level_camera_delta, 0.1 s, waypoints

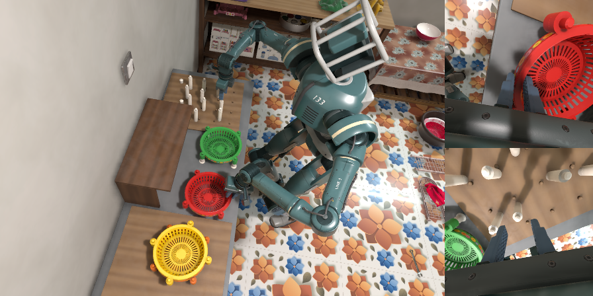R 89 1080 1041, 1 100 0, 38 0 93, 40. L 126 1149 527, -24 97 1, -97 -24 8, 16. Base. Camera 1219, 7 83 55, 100 -8 0

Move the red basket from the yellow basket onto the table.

R500500500 L498512499501501499485 B500500500
